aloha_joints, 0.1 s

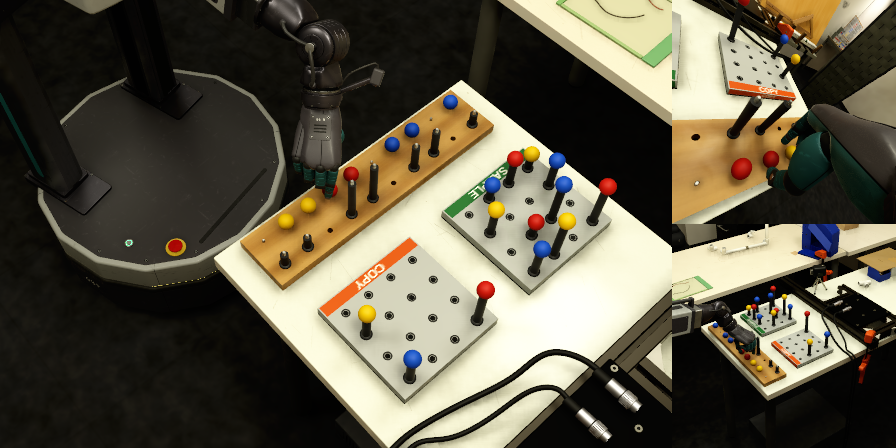R joints 4 76 22 -36 -58 71, 604 -121 64, 1 0 -100, 50 -87 0, 21, tips 15 20 122, 15 75 123, 6 36 87, -9 32 78, -18 32 70. Torso joints 628. Base. Camera 1087 -784 1239, -31 43 -85, 82 57 -1
[0.068, 1.322, 0.022, -0.624, -1.017, 1.235, 0.22, 0.015, 0.020, 0.122, 0.015, 0.075, 0.123, 0.006, 0.036, 0.087, -0.009, 0.032, 0.078, -0.018, 0.032, 0.070, 0.628, 0.000, 0.000, 0.000]

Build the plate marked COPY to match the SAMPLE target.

[0.070, 1.288, 0.026, -0.636, -0.989, 1.257, 0.11, 0.015, 0.028, 0.122, 0.016, 0.065, 0.123, 0.006, 0.036, 0.086, -0.009, 0.031, 0.078, -0.018, 0.032, 0.071, 0.628, 0.000, 0.000, 0.000]
